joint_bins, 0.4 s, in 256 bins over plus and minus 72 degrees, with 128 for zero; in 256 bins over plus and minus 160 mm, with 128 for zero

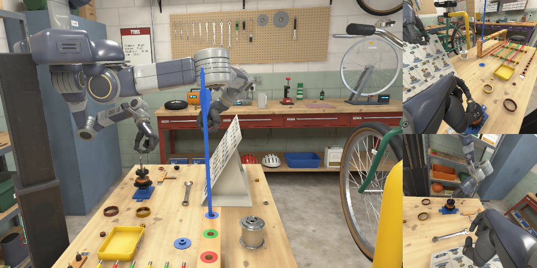R joints 48 96 -102 74 139 -85 -75, 439 -204 1118, -26 -5 -96, -18 98 0, 4, tips 18 33 106, 18 61 108, 7 44 74, -10 40 66, -21 39 60. L joints 53 36 -90 114 76 -79 -6, 259 -11 1031, -50 -17 -85, -33 95 0, 3, tips 18 -33 106, 19 -58 108, 7 -45 63, -10 -43 56, -22 -42 51. Torso joints 711. Base. Camera -221 -1005 1393, 60 76 -26, 78 -63 -3

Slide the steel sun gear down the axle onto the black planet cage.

128 128 128 128 128 128 128 12 128 128 128 128 128 128 128 128 128 128 128 128 128 128 128 131 126 123 129 125 129 127 0 128 128 128 128 128 128 128 128 128 128 128 128 128 128 128 128 128 128 128
